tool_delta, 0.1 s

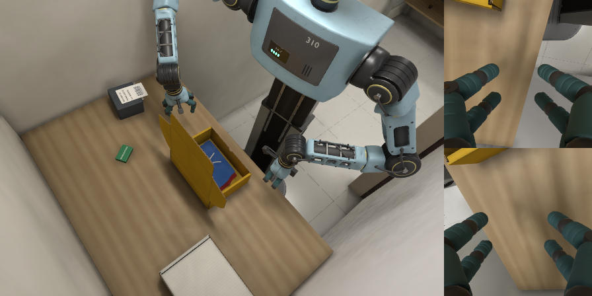R -40 991 741, 18 98 10, -93 20 -29, 63, tips 18 -40 131, 19 40 132, -19 40 132, -19 -39 131. L 320 1005 473, 0 100 0, 66 0 75, 40, tips 19 29 131, 19 -28 131, -19 -28 131, -19 28 131. Base. Camera 1129, 11 86 50, 99 -12 0

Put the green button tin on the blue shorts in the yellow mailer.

R466553498502502514501t500500501i500500500m500500500r500500500 L500500500500500500499t500500499i500500500m500501500r500500500 B500500500
